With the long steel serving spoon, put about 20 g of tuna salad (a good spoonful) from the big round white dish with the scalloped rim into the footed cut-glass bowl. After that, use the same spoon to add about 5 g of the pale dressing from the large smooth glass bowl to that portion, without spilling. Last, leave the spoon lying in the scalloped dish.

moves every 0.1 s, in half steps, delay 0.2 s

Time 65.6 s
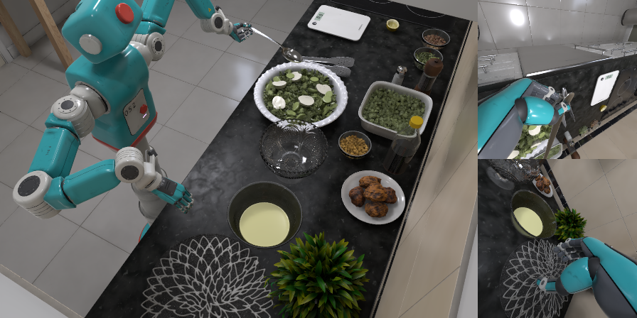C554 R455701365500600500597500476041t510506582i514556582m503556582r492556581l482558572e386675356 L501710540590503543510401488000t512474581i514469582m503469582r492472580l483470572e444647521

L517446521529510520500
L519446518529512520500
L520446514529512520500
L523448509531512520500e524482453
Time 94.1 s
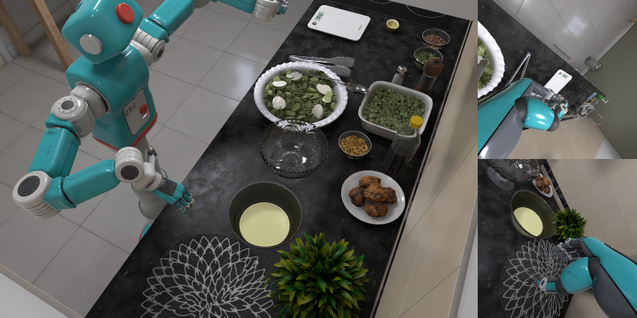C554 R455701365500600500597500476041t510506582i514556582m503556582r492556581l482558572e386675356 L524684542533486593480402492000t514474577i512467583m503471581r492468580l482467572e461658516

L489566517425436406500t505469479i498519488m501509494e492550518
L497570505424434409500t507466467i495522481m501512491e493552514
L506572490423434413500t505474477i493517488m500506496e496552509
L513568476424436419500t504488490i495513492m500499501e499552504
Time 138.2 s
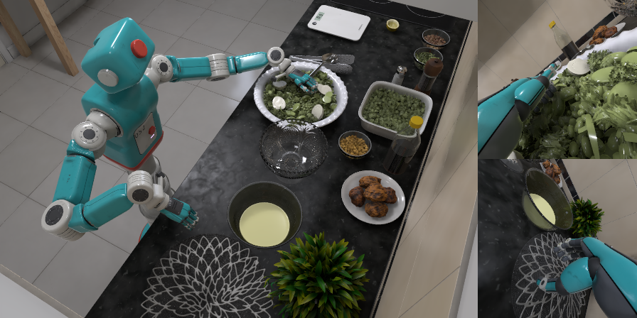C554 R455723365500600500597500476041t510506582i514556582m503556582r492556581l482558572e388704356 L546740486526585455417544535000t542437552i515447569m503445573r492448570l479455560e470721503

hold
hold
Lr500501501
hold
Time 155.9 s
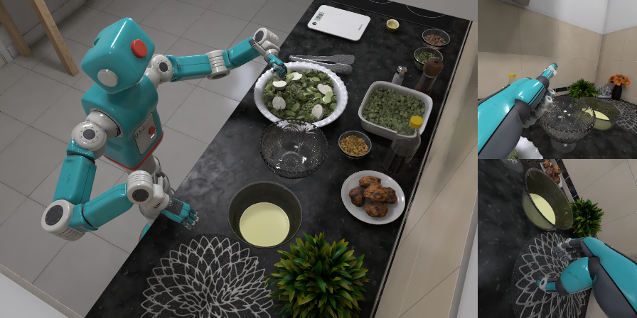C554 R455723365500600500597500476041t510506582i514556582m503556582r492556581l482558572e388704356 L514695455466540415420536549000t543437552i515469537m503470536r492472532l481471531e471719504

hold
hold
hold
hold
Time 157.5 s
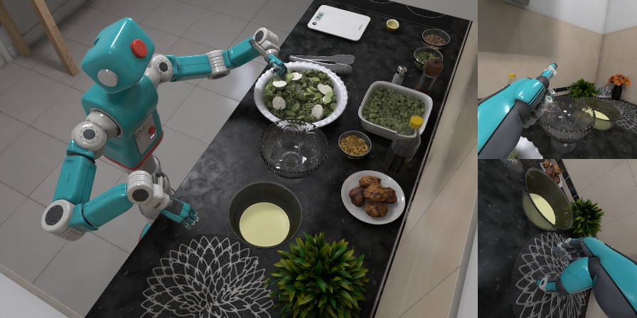C554 R455723365500600500597500476041t510506582i514556582m503556582r492556581l482558572e388704356 L514695455466540415420536549000t543437552i515469537m503470536r492472532l481471531e471719504

hold
hold
hold
hold
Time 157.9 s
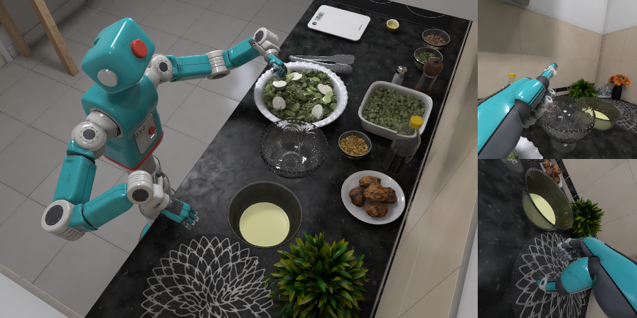C554 R455723365500600500597500476041t510506582i514556582m503556582r492556581l482558572e388704356 L514695455466540415420536549000t543437552i515469537m503470536r492472532l481471531e471719504

hold
hold
hold
hold
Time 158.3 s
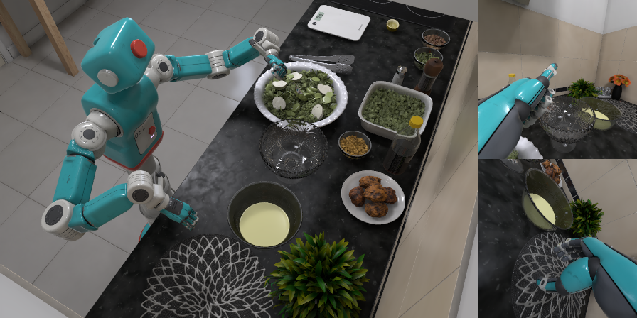C554 R455723365500600500597500476041t510506582i514556582m503556582r492556581l482558572e388704356 L514695455466540415420536549000t543437552i515469537m503470536r492472532l481471531e471719504

hold
hold
hold
hold
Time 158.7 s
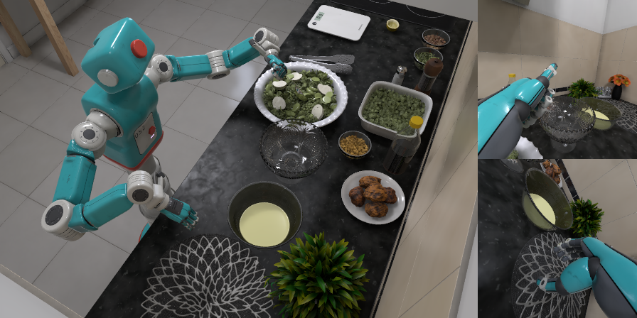C554 R455723365500600500597500476041t510506582i514556582m503556582r492556581l482558572e388704356 L514695455466540415420536549000t543437552i515469537m503470536r492472532l481471531e471719504

hold
hold
L493506497501500496500
L488514494505500493500
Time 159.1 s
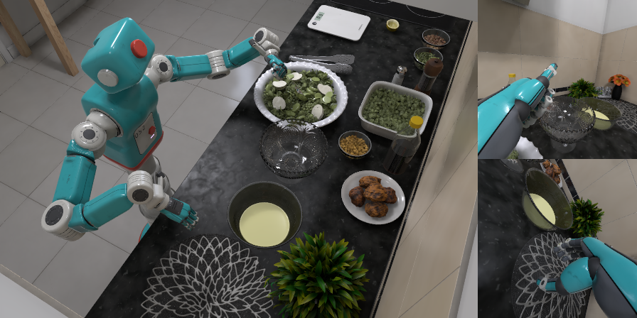C554 R455723365500600500597500476041t510506582i514556582m503556582r492556581l482558572e388704356 L514695455466540415420536549000t543437552i515469537m503470536r492472532l481471531e471719504

L481528490511502485500
L476542485515502478500i500499499r500499499l500499500
L473556481519500473500m500499499e476522514
L473564481520500471500e474524514
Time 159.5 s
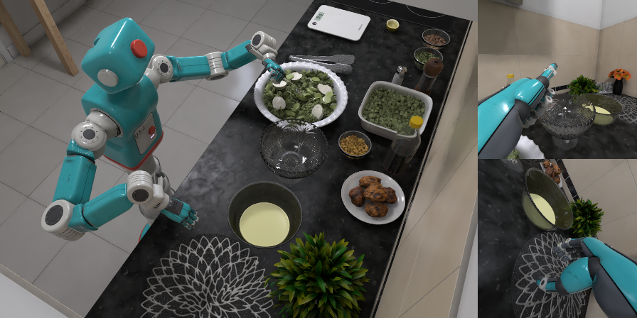C554 R455723365500600500597500476041t510506582i514556582m503556582r492556581l482558572e388704356 L512699453468546417424539551000t543437552i515469537m503470536r492472532l481472531e469721504

L474568483522500470500m500498499e473526508
L476568485522500470500
L479568488522500470500i501497499m500497499r500498498l499499498
L481572490524502470500
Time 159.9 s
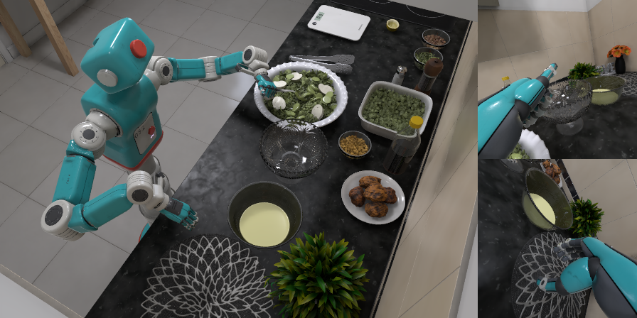C554 R455723365500600500597500476041t510506582i514556582m503556582r492556581l482558572e388704356 L507713449480564425432546557000t543437552i515469537m503470536r492472532l481471532e464727507

L484572493524502470500
L488570494522500470500
L491566496522500472500
L491560498522500472500
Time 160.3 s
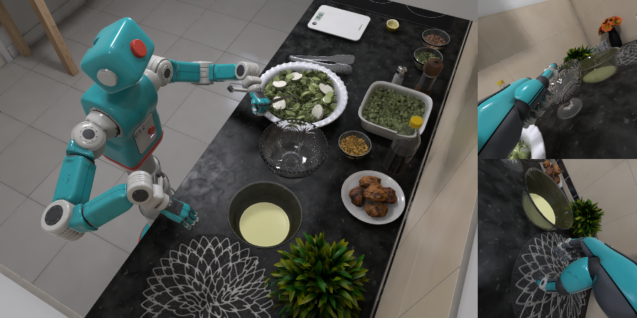C554 R455724365500600500597500476041t510506582i514556582m503556582r492556581l482558572e388704356 L504728447495578437443549566000t543437552i516469537m503470536r492472532l480472531e457732508

L494548499519500473500
L496536499517500476500
L494520501516502480500t499499500
L490506502514502482500t498499500
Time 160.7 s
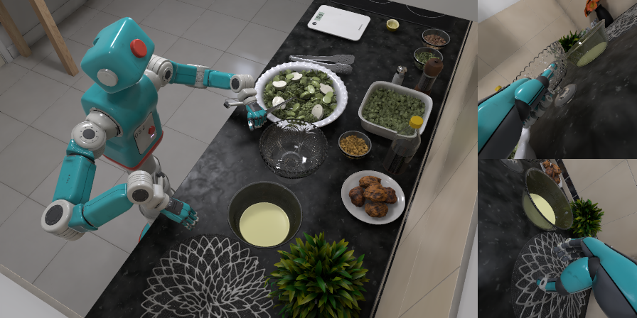C554 R455724365500600500597500476041t510506582i514556582m503556582r492556581l482558572e388704356 L504740447511585449452550572000t543437552i516469537m503470536r492472531l480472531e452735508

L487494507511504485500
L486486509509506488500t500500501
L484482510509508488500t501500500
L486480511508508490500
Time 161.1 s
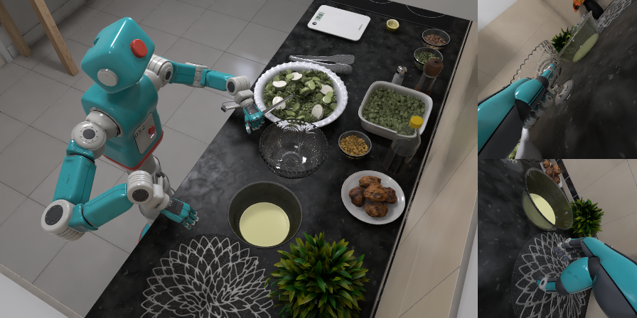C554 R455723365500600500597500476041t510506582i514556582m503556582r492556581l482558572e388704356 L502742448520588456459548577000t541436552i516469537m503470536r492472531l480472531e451735510

L488482509505506493500
L491488506503504495500
hold
L497496503
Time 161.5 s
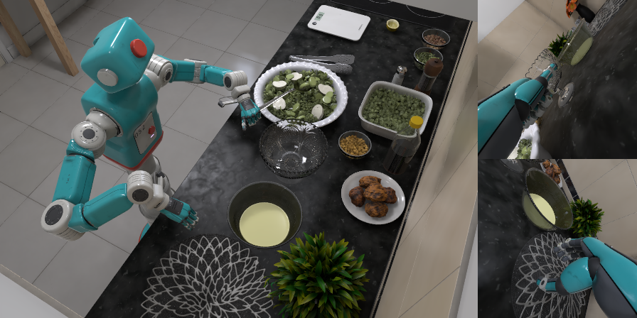C554 R455723365500600500597500476041t510506582i514556582m503556582r492556581l482558572e388704356 L500738449523588459465547581000t543437553i516469537m503470536r492472531l480472531e450733512

hold
hold
hold
hold
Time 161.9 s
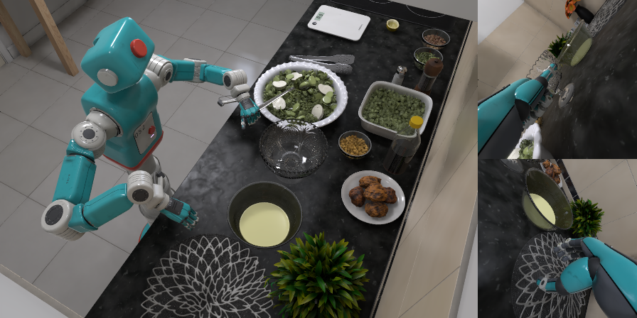C554 R455724365500600500597500476041t510506582i514556582m503556582r492556581l482558572e388704356 L500738450523588459466547582000t543437553i516469537m503470536r492472531l480472531e450733513

hold
L500498502
hold
hold
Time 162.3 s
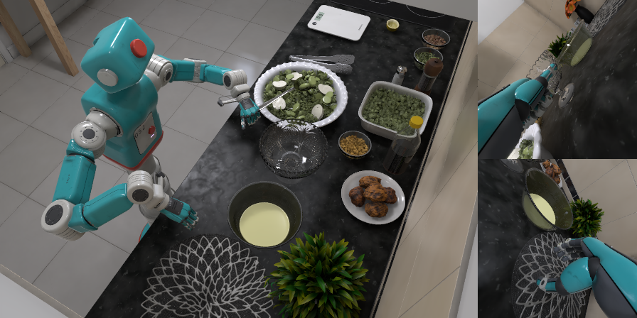C554 R455723365500600500597500476041t510506582i514556582m503556582r492556581l482558572e388704356 L500738450523588459466547582000t543437553i516469537m503470536r492472531l480472531e450733513

hold
hold
hold
hold
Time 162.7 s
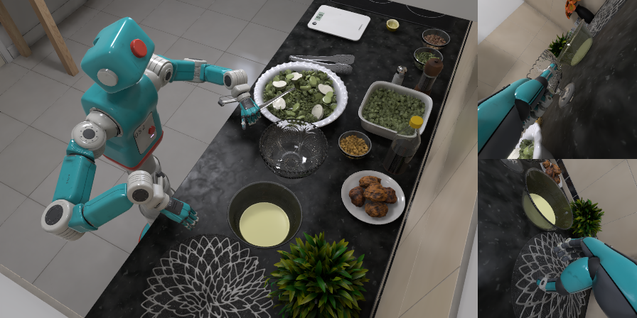C554 R455723365500600500597500476041t510506582i514556582m503556582r492556581l482558572e388704356 L500738450523588459466547582000t543437553i516469537m503470536r492472531l480472531e450733513

hold
hold
hold
hold
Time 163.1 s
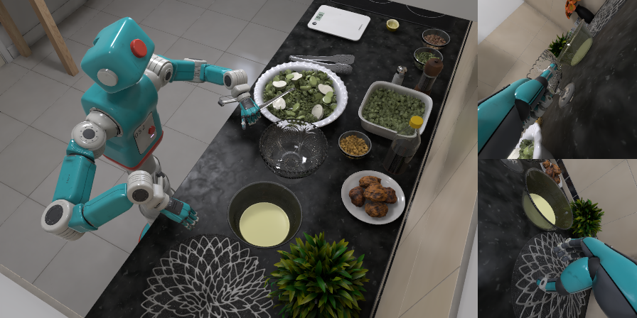C554 R455723365500600500597500476041t510506582i514556582m503556582r492556581l482558572e388704356 L500738450523588459466547582000t543437553i516469537m503470536r492472531l480472531e450733513

hold
hold
hold
hold
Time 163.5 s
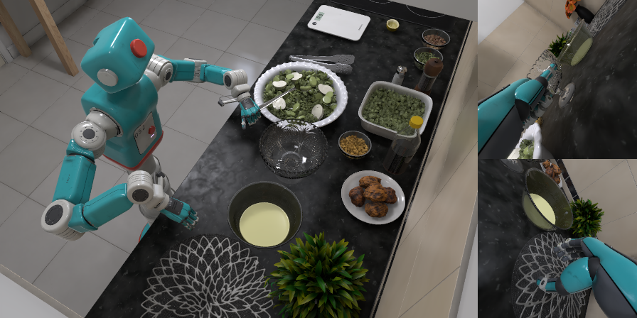C554 R455723365500600500597500476041t510506582i514556582m503556582r492556581l482558572e388704356 L500738450523588459466547582000t543437553i516469537m503470536r492472531l480472531e450733513

hold
hold
hold
hold
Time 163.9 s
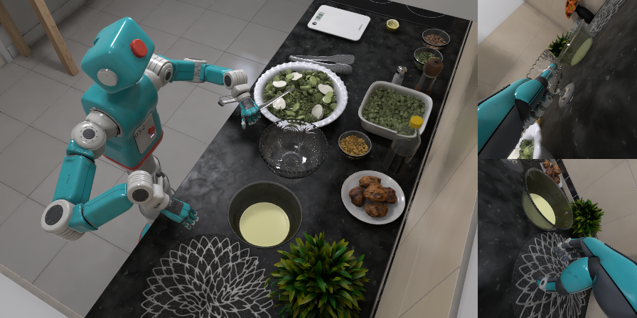C554 R455723365500600500597500476041t510506582i514556582m503556582r492556581l482558572e388704356 L500738450523588459466547582000t543437553i516469537m503470536r492472531l480472531e450733513

hold
hold
hold
hold
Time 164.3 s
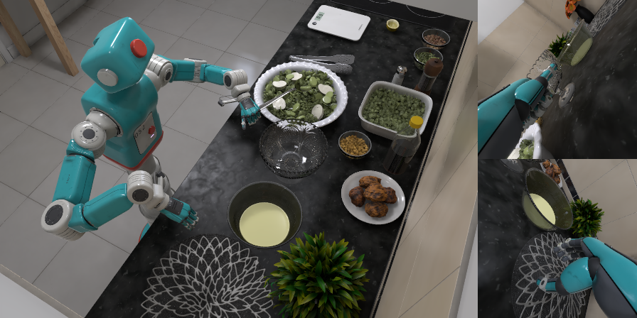C554 R455723365500600500597500476041t510506582i514556582m503556582r492556581l482558572e388704356 L500738450523588459466547582000t543437553i516469537m503470536r492472531l480472531e450733513

hold
hold
hold
hold
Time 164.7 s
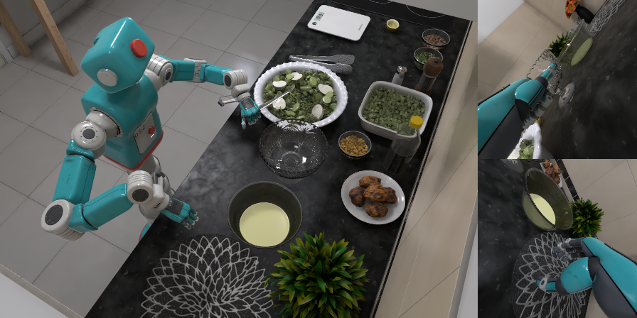C554 R455723365500600500597500476041t510506582i514556582m503556582r492556581l482558572e388704356 L500738450523588459466547582000t543437553i516469537m503470536r492472531l480472531e450733513

hold
hold
hold
hold
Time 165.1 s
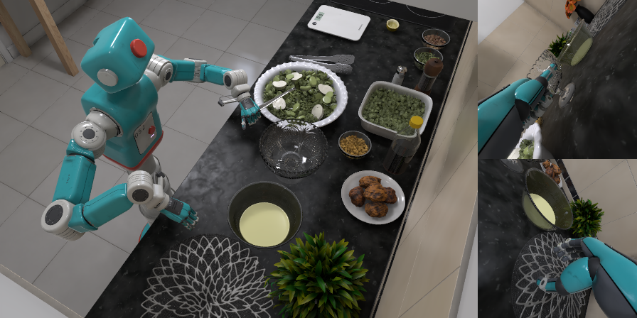C554 R455724365500600500597500476041t510506582i514556582m503556582r492556581l482558572e388704356 L500738450523588459466547582000t543437553i516469537m503470536r492472531l480472531e450733513

hold
hold
hold
hold
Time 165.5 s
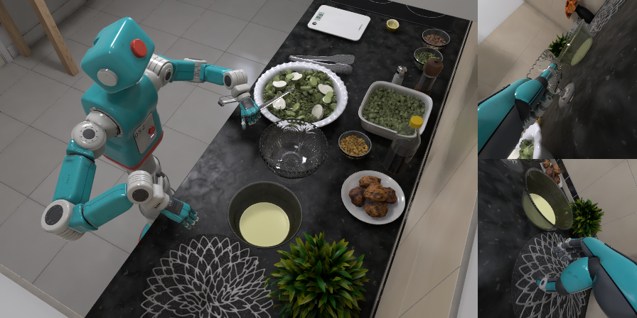C554 R455723365500600500597500476041t510506582i514556582m503556582r492556581l482558572e388704356 L500738450523588459466547582000t543437553i516469537m503470536r492472531l480472531e450733513

hold
hold
hold
hold
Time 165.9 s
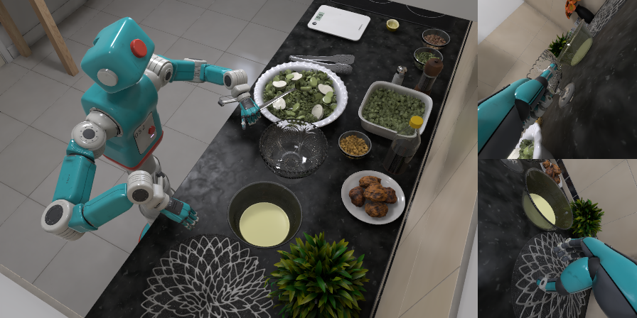C554 R455723365500600500597500476041t510506582i514556582m503556582r492556581l482558572e388704356 L500738450523588459466547582000t543437553i516469537m503470536r492472531l480472531e450733513

hold
hold
hold
hold
